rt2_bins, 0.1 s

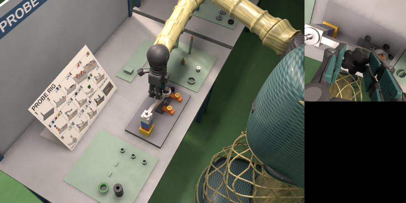R 606 -16 222, -1 -1 -100, -7 -100 1, 44. Base. Camera 401 727 1281, 16 -53 -83, -95 -31 1

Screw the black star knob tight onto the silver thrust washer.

0 131 143 132 128 128 142 185 128 128 128
